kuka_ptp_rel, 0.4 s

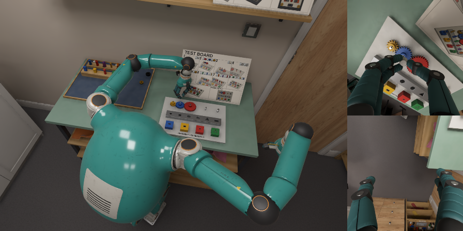R joints 104 141 -69 109 115 -99 -30, 272 -555 1013, 0 0 -100, 89 46 0, 126, tips 0 -75 146, 12 74 147, -12 74 147. L joints 115 37 -66 86 -86 102 42, 502 1 903, -5 3 -100, 84 -55 -6, 7, tips 0 11 145, 12 -13 146, -12 -12 147. Torso joints 372. Base. Camera -286 -327 1824, 54 25 -80, 49 -87 5

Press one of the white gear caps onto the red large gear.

L: PTP_REL {A1 1.70, A2 -10.85, A3 -2.40, A4 -12.61, A5 -2.59, A6 -2.23, A7 -2.06}
L: GRIP(0.0)
